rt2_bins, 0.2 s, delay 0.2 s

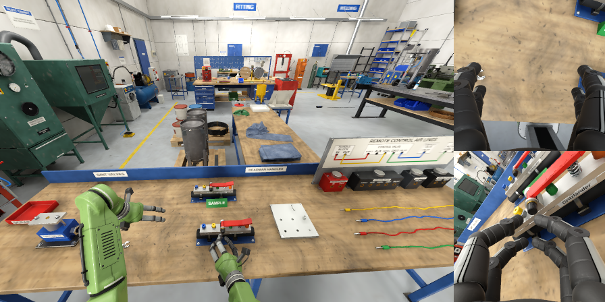R 443 3 92, 91 26 -32, -5 -71 -70, 13, tips 19 -15 147, 18 14 147, -18 11 145, -18 -9 145. L 516 313 158, 38 -9 -92, 11 -98 14, 126, tips 18 74 147, 18 -74 147, -18 -74 147, -18 74 147. Base. Camera 121 -4 733, 84 -5 -54, -6 -100 0

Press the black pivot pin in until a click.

0 124 128 157 128 128 128 146 128 120 128 128 136 128 128 136 128 128 119 128 128 128 128 128 128 128 0 128 128 128 128 128 128 128 128 128 128 128 128 128 128 128
